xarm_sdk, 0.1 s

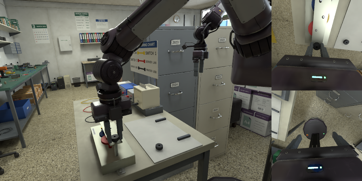R 300 -61 215, 0 0 -100, 0 -100 0, 110. L 403 546 104, 0 0 -100, -49 -87 0, 24. Base. Camera 95 846 372, 56 -78 -27, -82 -57 -5
right.set_servo_cartesian([300.3, -61.1, 215.2, 179.9, 0.1, 0.0])
right.set_gripper_position(850)
left.set_servo_cartesian([402.8, 546.4, 104.5, 179.8, -0.1, -29.3])
left.set_gripper_position(185)
base.move(0.0, 0.0, 0.0)

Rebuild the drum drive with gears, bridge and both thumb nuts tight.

right.set_servo_cartesian([300.4, -60.7, 215.2, 180.0, 0.1, 0.0])
left.set_servo_cartesian([402.9, 547.1, 103.3, 179.7, -0.1, -58.3])
left.set_gripper_position(4)
base.move(0.0, -0.1, 0.0)
